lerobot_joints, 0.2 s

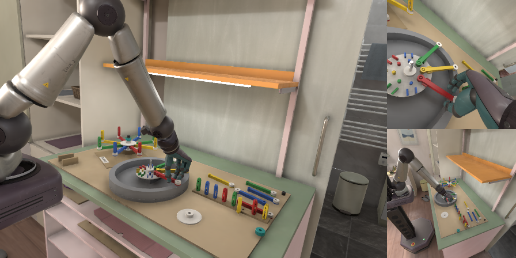R joints 43 39 16 110 48 4 -72, 506 -193 66, -9 2 -100, 99 -13 -9, 29, tips 14 24 124, 24 68 126, 6 67 125, -10 41 58, -22 40 54. Torso joints 725. Base. Camera -212 -633 483, 86 45 -26, 48 -87 8
{"j1.pos": 42.9, "j2.pos": 38.7, "j3.pos": 16.4, "j4.pos": 110.3, "j5.pos": 48.3, "j6.pos": 4.3, "j7.pos": -72.3, "grip.pos": 30, "thumb_x.pos": 14.4, "thumb_y.pos": 24.0, "thumb_z.pos": 124.0, "index_x.pos": 23.9, "index_y.pos": 68.4, "index_z.pos": 126.0, "middle_x.pos": 5.5, "middle_y.pos": 67.2, "middle_z.pos": 125.2, "ring_x.pos": -10.1, "ring_y.pos": 40.9, "ring_z.pos": 58.3, "little_x.pos": -21.9, "little_y.pos": 40.1, "little_z.pos": 53.6, "t1.pos": 725.4, "forward.pos": 0.0, "left.pos": 0.0, "turn_left.pos": 0.0}

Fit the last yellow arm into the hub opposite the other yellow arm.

{"j1.pos": 42.8, "j2.pos": 38.5, "j3.pos": 16.3, "j4.pos": 110.4, "j5.pos": 48.4, "j6.pos": 4.4, "j7.pos": -72.2, "grip.pos": 31, "thumb_x.pos": 14.4, "thumb_y.pos": 24.5, "thumb_z.pos": 124.2, "index_x.pos": 23.6, "index_y.pos": 69.2, "index_z.pos": 125.6, "middle_x.pos": 6.6, "middle_y.pos": 68.7, "middle_z.pos": 125.0, "ring_x.pos": -10.2, "ring_y.pos": 40.4, "ring_z.pos": 62.2, "little_x.pos": -20.9, "little_y.pos": 39.6, "little_z.pos": 58.7, "t1.pos": 725.4, "forward.pos": 0.0, "left.pos": 0.0, "turn_left.pos": 0.0}
